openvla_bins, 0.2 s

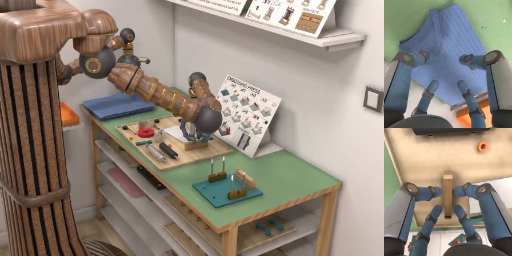R 21 49 2311, -1 92 40, 31 -37 88, 45, tips 0 -32 179, 33 0 179, 0 32 179, -32 0 179. L -349 -237 2757, -1 92 40, 63 32 -71, 70, tips 0 45 179, 45 0 179, 0 -45 179, -45 0 179. Base. Camera 1030, 1 -92 -40

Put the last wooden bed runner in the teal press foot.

128 137 133 129 128 128 59 128 128 128 128 128 128 128 128 128 128 128 128 128 128 128 128 128 128 91 128 128 128 128 128 128 128 128 128 128 128 128 128 128 128
